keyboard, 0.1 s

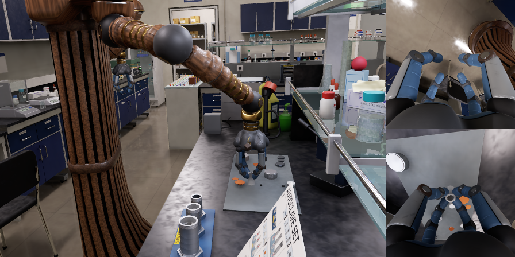R 202 517 1146, 0 100 0, -48 0 87, 20, tips 0 -20 178, 20 0 178, 0 20 179, -20 0 178. L -482 323 2150, 0 100 0, 92 0 -38, 60, tips 0 40 179, 39 0 178, 0 -39 178, -39 0 178. Base. Camera 606, -1 27 96, 100 4 0

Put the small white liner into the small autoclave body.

R> a17 r6 s14 x15 L> x1
